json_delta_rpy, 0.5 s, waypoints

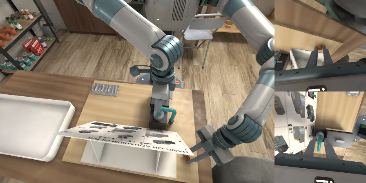R 681 -19 194, 1 0 -100, -100 3 -1, 34. L 834 133 31, 27 -45 -85, 86 51 0, 20. Base. Camera 968 -35 696, -55 -13 -82, -16 99 -5

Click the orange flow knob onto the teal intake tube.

{"right": {"position": {"x": -0.1, "y": -102.0, "z": 5.2}, "rotation": {"roll": 0.1, "pitch": 0.2, "yaw": 0.0}}, "left": {"position": {"x": -1.6, "y": -0.3, "z": 11.8}, "grip": 0.00}, "base": {"forward": -0.2, "left": -0.2, "turn_left": 0.0}}
